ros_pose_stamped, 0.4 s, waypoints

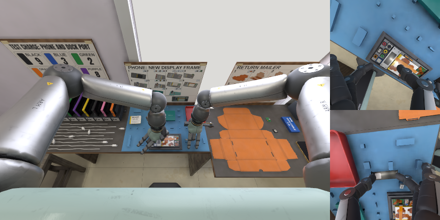R 465 -159 20, 5 1 -100, -100 1 -5, 45, tips 0 -30 145, 23 87 141, 0 32 147, -23 88 141. L 403 40 54, -1 3 -100, 51 -86 -3, 54, tips 0 37 145, 23 -103 129, 0 -35 147, -23 -103 129. Base. Head 0 54. Camera 129 -1 720, 59 0 -81, 0 -100 0
right_pose: {position: {x: 0.4646, y: -0.1591, z: 0.0199}, orientation: {x: -0.702, y: 0.712, z: -0.012, w: 0.022}}
right_gripper: {position: 0.0449}
right_thumb: {thumb_x: 0.0000, thumb_y: -0.0303, thumb_z: 0.1448}
right_index: {index_x: 0.0230, index_y: 0.0867, index_z: 0.1412}
right_middle: {middle_x: 0.0000, middle_y: 0.0322, middle_z: 0.1467}
right_ring: {ring_x: -0.0230, ring_y: 0.0881, ring_z: 0.1406}
left_pose: {position: {x: 0.4026, y: 0.0402, z: 0.0539}, orientation: {x: -0.964, y: -0.265, z: -0.001, w: 0.017}}
left_gripper: {position: 0.0542}
left_thumb: {thumb_x: 0.0000, thumb_y: 0.0369, thumb_z: 0.1450}
left_index: {index_x: 0.0230, index_y: -0.1026, index_z: 0.1291}
left_middle: {middle_x: 0.0000, middle_y: -0.0350, middle_z: 0.1467}
left_ring: {ring_x: -0.0230, ring_y: -0.1026, ring_z: 0.1291}
base: {forward: 0.0000, left: 0.0000, turn_left: 0.000}
head: {pan: -0.001, tilt: 0.941}

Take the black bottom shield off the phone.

right_pose: {position: {x: 0.4649, y: -0.1585, z: 0.0195}, orientation: {x: -0.702, y: 0.712, z: -0.013, w: 0.023}}
right_gripper: {position: 0.0609}
right_thumb: {thumb_x: 0.0000, thumb_y: -0.0411, thumb_z: 0.1448}
right_index: {index_x: 0.0230, index_y: 0.0986, index_z: 0.1330}
right_middle: {middle_x: 0.0000, middle_y: 0.0379, middle_z: 0.1466}
right_ring: {ring_x: -0.0230, ring_y: 0.1006, ring_z: 0.1306}
left_pose: {position: {x: 0.4082, y: 0.0367, z: 0.0567}, orientation: {x: -0.869, y: -0.495, z: 0.001, w: 0.009}}
left_gripper: {position: 0.0540}
left_thumb: {thumb_x: 0.0000, thumb_y: 0.0367, thumb_z: 0.1451}
left_index: {index_x: 0.0230, index_y: -0.1031, index_z: 0.1293}
left_middle: {middle_x: 0.0000, middle_y: -0.0354, middle_z: 0.1467}
left_ring: {ring_x: -0.0230, ring_y: -0.1031, ring_z: 0.1293}
base: {forward: 0.0001, left: 0.0000, turn_left: 0.000}
head: {pan: 0.002, tilt: 0.941}
